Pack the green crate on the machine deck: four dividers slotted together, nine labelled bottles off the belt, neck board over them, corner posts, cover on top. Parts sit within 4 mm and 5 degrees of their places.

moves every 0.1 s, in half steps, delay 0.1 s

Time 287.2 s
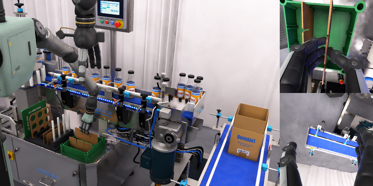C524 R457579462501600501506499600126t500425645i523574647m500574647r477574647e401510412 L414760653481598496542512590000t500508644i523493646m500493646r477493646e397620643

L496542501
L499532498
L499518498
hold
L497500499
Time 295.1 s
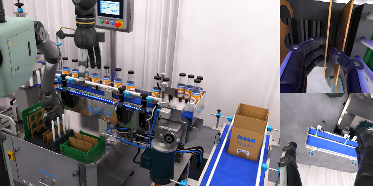C524 R457579462501600501506499600126t500425645i523574647m500574647r477574647e401510412 L350766673501599515590505457004t500512645i523491647m500490647r477490647e371623646

Lt500496499i500502499m500503499r500502499
Lt500488494i500506497m500506497r500506497
Lt500479488i500510494m500510494r500510494
Lt500478486i500512494m500512494r500511494
L499488498t500478487i500512494m500512494r500512494
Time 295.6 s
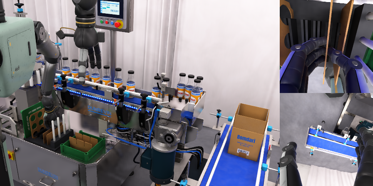C524 R457579462501600501506499600126t500425645i523574647m500574647r477574647e401510412 L350766673501599515590505457000t500509644i523494646m500493646r477493646e371623646

L499472498r500512495
L496452495t500479488
L492430490501500502500
L484416478501500504500
L474414460502500506500
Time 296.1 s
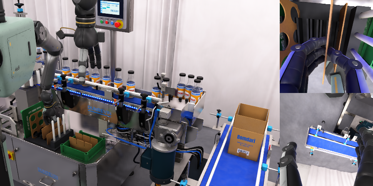C524 R457579462501600501506499600126t500425645i523574647m500574647r477574647e401510412 L349753671500599516590507457000t500508644i523494646m500494646r477493646e373613652

L468416447503500508500
L467414446504500507500
L473412450504500505500
L480408458501500504500
L489402468
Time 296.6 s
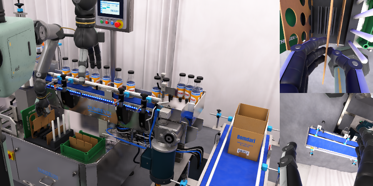C524 R457579462501600501506499600126t500425645i523574647m500574647r477574647e401510412 L342729658494598519589513457000t500508644i523494646m500494646r477493646e373591660

L498400475
L518410477
L548428473500498500500
L575456471
L590480472e492464496
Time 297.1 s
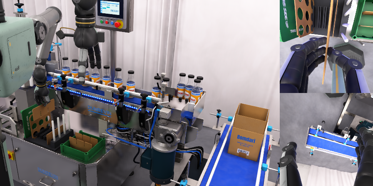C524 R457579462501600501506499600126t500425645i523574647m500574647r477574647e401510412 L349706651493598519590514458000t500508644i523494646m500494646r477493646e372566661

L598496472e493492498
L600504471
L595514475
L592530480502500499500
L587546484504500499500
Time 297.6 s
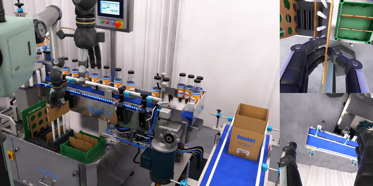C524 R457579462501600501506499600126t500425645i523574647m500574647r477574647e401510412 L376708644494598519590514458000t500508644i523494646m500493646r477493646e372564661

L580558488506500498500
L577566491506500498500
L575568492506500498500
L573568493505500496500
L573568493505500496500
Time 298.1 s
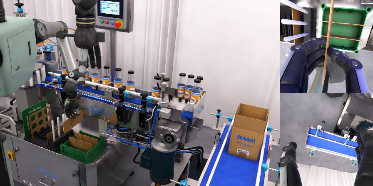C524 R457579462501600501506499600126t500425645i523574647m500574647r477574647e401510412 L399725642495597523590514459000t500508644i523494646m500493646r477493646e380586660

L569564492505500496500
L563558492506500498500
L549546494506500498500
L530528496
L516514497
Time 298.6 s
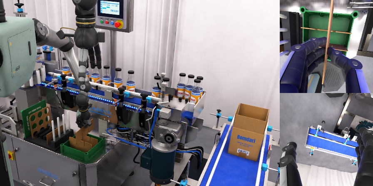C524 R458579462501600501506499600126t500425645i523574647m500574647r477574647e401510412 L415741641497596527590515459000t500508644i523494646m500493646r477493646e389606653

L506504498
hold
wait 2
Li500513494
L497500499
L497506499499500498500
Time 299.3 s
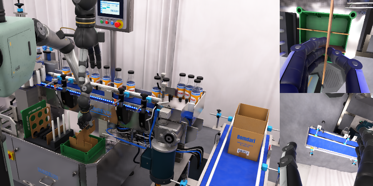C524 R457579462501600501506499600126t500425645i523574647m500574647r477574647e401510412 L417743641497596527590514459000t500508644i523494646m500493646r477493646e390609652

L498514501497498497500
L498520501
L497524499
L499526496
L499528498
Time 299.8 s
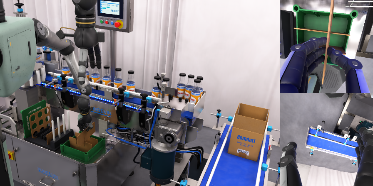C524 R457579462501600501506499600126t500425645i523574647m500574647r477574647e401510412 L417747641498597526591513460000t500508644i523494646m500494646r477493646e390611650

L499526498
L497520497
L494514494
L492510490e508508493
L497510497496500501500
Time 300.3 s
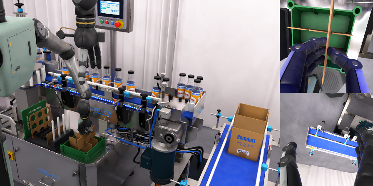C524 R457579462501600501506499600126t500425645i523574647m500574647r477574647e401510412 L417754641498597526591513460000t500508644i523494646m500493646r477493646e391616647

L503512503491500503500
L503520508489500506500
L504526507491500505500
L504536505494500502500
L501544502
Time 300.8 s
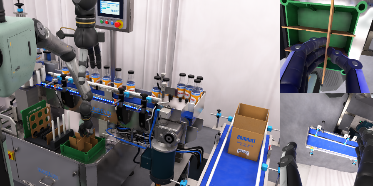C524 R457579462501600501506499600126t500425645i523574647m500574647r477574647e401510412 L417759642495598519590513459000t500508644i523494646m500493646r477493646e393619645

L497538499
L497524499
L498510501
L499502498
hold
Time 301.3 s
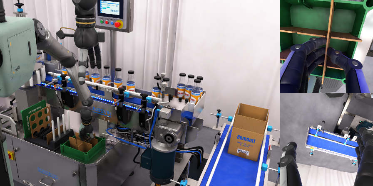C524 R457579462501600501506499600126t500425645i523574647m500574647r477574647e401510412 L417768642495598518590512459000t500508644i523494646m500493646r477493646e395626639

hold
Lt500484492i500510495m500509496r500509496
Lt500495498i500504499m500503499r500503499
Lt500501500i500499500m500499500r500499500
hold
Li500499500m500499500r500499500
Lt500501500
Lt500503500i500497500m500497500r500497500
Lt500507500i500493500m500493500r500493500
Lt500507500i500493500
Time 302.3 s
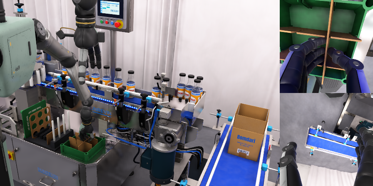C524 R457579462501600501506499600126t500425645i523574647m500574647r477574647e401510412 L417768642495598518590512459004t500512644i523491646m500490647r477490647e395626639

Lt500504500r500496500
Li500498500
hold
L497496499
L497480499
L496462499
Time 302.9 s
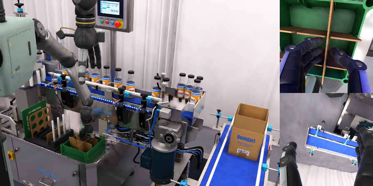C524 R457579462501600501506499600126t500425645i523574647m500574647r477574647e401510412 L417768642495598518590512459015t500517644i523485647m500484647r477485647e395626640

L485438501
L466418501
L444418502499502498500
L424426500499502496500
L418430500500500494500
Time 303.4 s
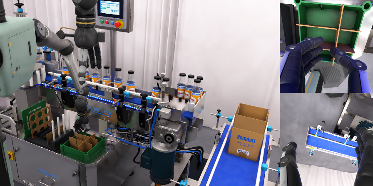C524 R457579462501600501506499600126t500425645i523574647m500574647r477574647e401510412 L409749642496598519590511458015t500517644i523485646m500484647r477485647e389611651

L416432501500500494500
L414432501498502494500
L415434503
L408442509499502496500
L406454514
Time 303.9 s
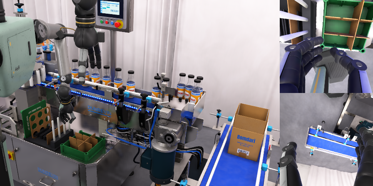C524 R457579462501600501506499600126t500425645i523574647m500574647r477574647e401510412 L386731643501598518590507457015t500517644i523485646m500484647r477485647e378590659

L400468523501500496500
L399482527
L399492533
L401498537500502500500
L406506542497502499500
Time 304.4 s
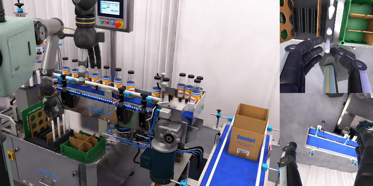C524 R457579462501600501506499600126t500425645i523574647m500574647r477574647e401510412 L359725650503598518590505457015t500517644i523485646m500484647r477485647e374582661

L418518550497502497500
L456540559494502494500
L499560566493502492500
L528572558493502492500t500501501
L540580544494502494500
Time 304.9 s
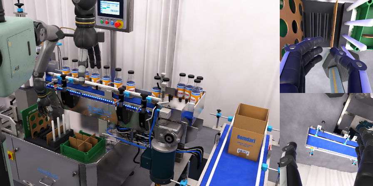C524 R457579462501600501506499600126t500425645i523574647m500574647r477574647e401510412 L348736666508599513589498455015t500517644i523485646m500484647r477485647e371593659

L537578522497500497500e501574477
L527572506e502570474
L516554499e501554478
L508532497
L505514496
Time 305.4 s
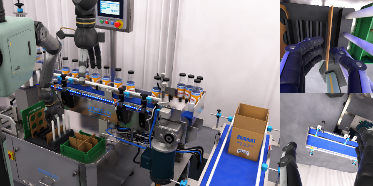C524 R457579462501600501506499600126t500425645i523574647m500574647r477574647e401510412 L355754670511599510589495455016t500518645i523485646m500484647r477485647e370611653

hold
L497500499
hold
L499500498t500497500i500501500m500502500r500502500
L503512495t500497499m500501500r500501500
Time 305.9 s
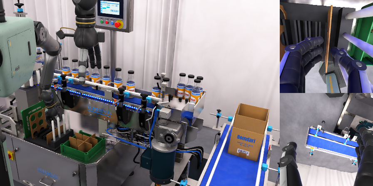C524 R457579462501600501506499600126t500425645i523574647m500574647r477574647e401510412 L356756670511599511589495455016t500518645i523485646m500484647r477485647e370613652

L506526494499500498500t500491497i500504499m500504499r500504499
L504534494t500498500i500503500m500503500r500502500
L501532497500498500500t500495498i500502499m500503499r500503499
L501526497t500502501i500500501m500501500r500501500
L499520498
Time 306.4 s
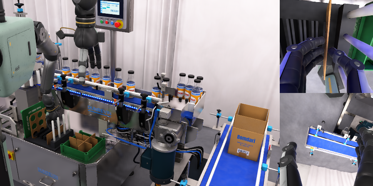C524 R457579462501600501506499600126t500425645i523574647m500574647r477574647e401510412 L357764669511599510589495455006t500512644i523488646m500488646r477488646e369620648

Lt500502501
Li500501500
hold
L499500498
hold
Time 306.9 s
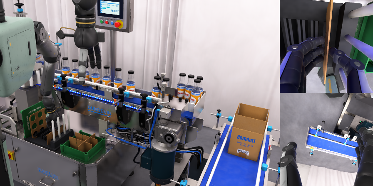C524 R457579462501600501506499600126t500425645i523574647m500574647r477574647e401510412 L357766669511599510589495455008t500513645i523488647m500488646r477488646e368622647

hold
Lt500499500i500502499m500501500r500501500
Lt500496500i500506499m500504500r500504500
Li500505500
Lt500496500i500504500m500504500r500504500
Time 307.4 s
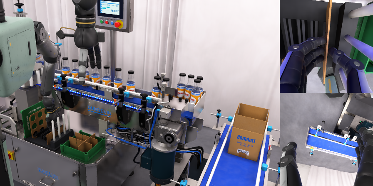C524 R457579462501600501506499600126t500425645i523574647m500574647r477574647e401510412 L357766669511599510589495455004t500512645i523491646m500490646r477490646e368623647

Lt500498500i500504500m500504500r500504500
Lt500499500i500501500m500499500r500499500
Lt500491496i500504498m500503498r500504498
Lt500482491i500508496m500508496r500508496
Lt500477487i500512494m500512495r500512495
Lr500512495
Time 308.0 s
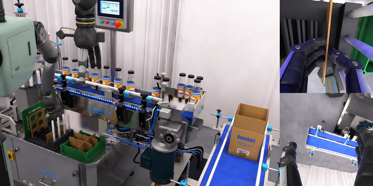C524 R457579462501600501506499600126t500425645i523574647m500574647r477574647e401510412 L357766669511599510589495455000t500509644i523493646m500493646r477492646e368623647

Li500513494
hold
L497494499
L497480499
L498460501
L494436502503500503500
